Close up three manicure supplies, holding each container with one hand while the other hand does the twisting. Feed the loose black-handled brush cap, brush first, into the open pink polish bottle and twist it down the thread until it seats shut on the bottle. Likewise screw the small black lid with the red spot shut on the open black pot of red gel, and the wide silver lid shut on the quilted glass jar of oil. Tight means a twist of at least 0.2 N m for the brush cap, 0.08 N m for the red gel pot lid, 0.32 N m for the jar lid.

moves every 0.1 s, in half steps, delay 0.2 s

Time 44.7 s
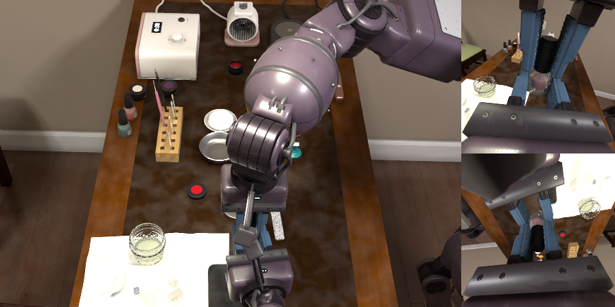C547 R507698402499600500400499503020e552656476 L509707405485500599599500515030e581686304

hold
hold
hold
R500500500500492500500
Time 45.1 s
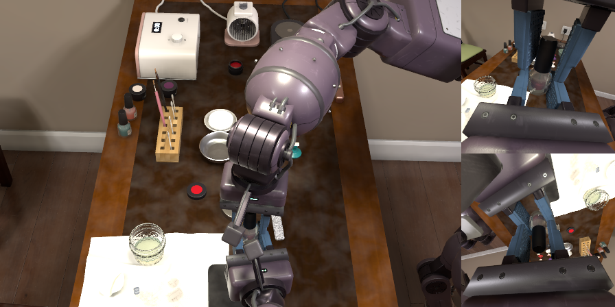C547 R508699402499600501401499515028e552656475 L508707405485500599599500515030e581686304

R500500500499456498500
R500500500499418498500
R498500501501396497500
R500500500501388497500
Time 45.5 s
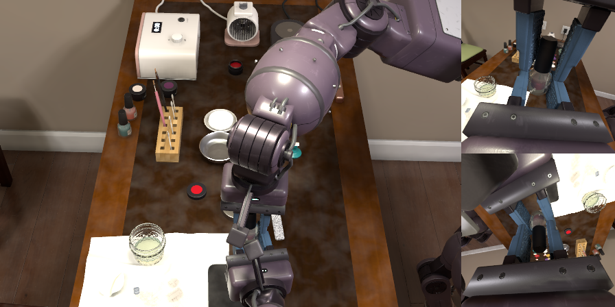C547 R508699402500600501400500502028e552656475 L509707404484500599599500516030e581686304

R500500500501386497500
R500500500499386498500
R500500500501386497500
R500500500502386499500
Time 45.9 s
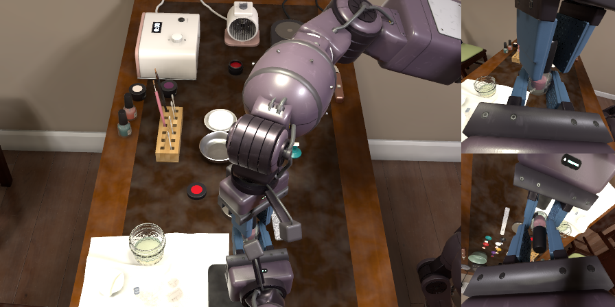C547 R508699402500600500428500430028e550660476 L509707405485500599599500515030e581686304

R500500500502386499500
R500500500501386497500
R500500500501386497500
R500500500501386497500
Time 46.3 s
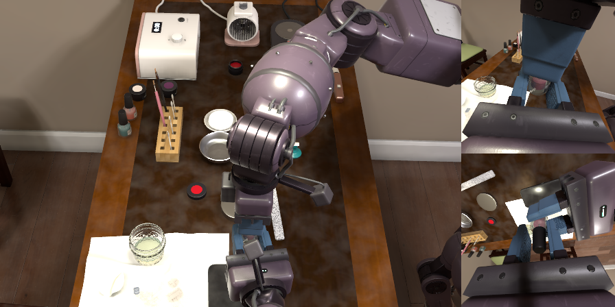C547 R508699402499600501504501400028e549663477 L509707405485500599599500515030e581686304

R500500500501386497500
R502500499501390497500
R502500499499406498500
R500500500499426498472
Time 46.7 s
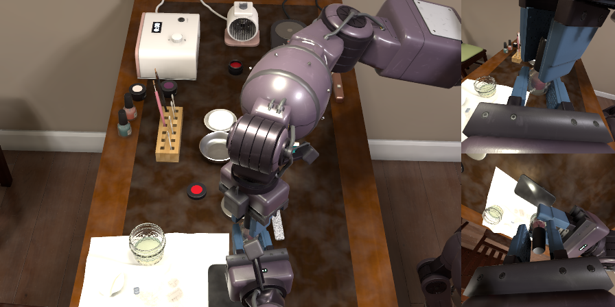C547 R508699402500600501577501436028e548666477 L509707405485500599599500515030e581686304

R498500501500458500500
hold
R500500500500498500500
hold
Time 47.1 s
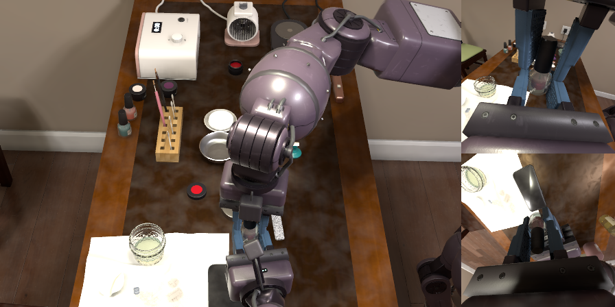C547 R508699402500600500599500483028e548667477 L509707405485500599599500515030e581686304

R502500499
R502500499500504500500
R502500499500518500500
R502500499500540500500e504488500
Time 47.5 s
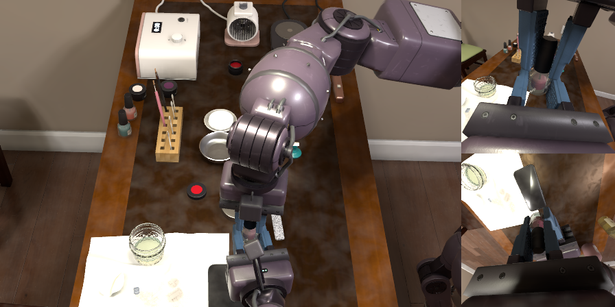C547 R508699402499600500599501485020e548667477 L509707405485500599599500515030e581686304

R500500500500572500500
R502500499498598501500
R500500500499612503500
R500500500499614503500
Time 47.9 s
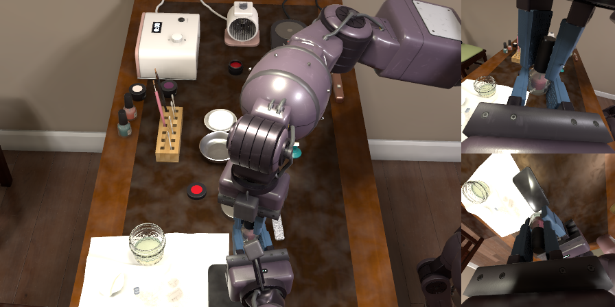C547 R508699402500600500594501465020e548666477 L509707405485500599599500515030e581686304

R500500500499614503500
R501502502499614503500
R501502502501614502500
R499500503501612502500
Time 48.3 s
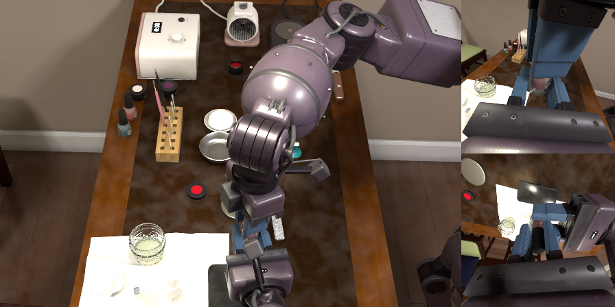C547 R508699402500600500530500405020e549664477 L509707405485500599599500515030e581686304

R499500503501602502500e506486498
R499502503501586502500
R499502503501568502500
R499500503501550502500
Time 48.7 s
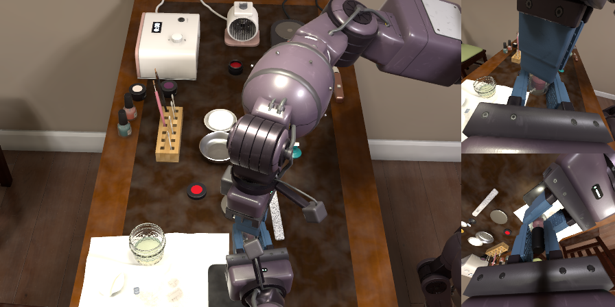C547 R508699402500600500453500412020e550662477 L509707405485500599599500515030e580686304

R499500503500528500500
R499500503502512499500
hold
hold
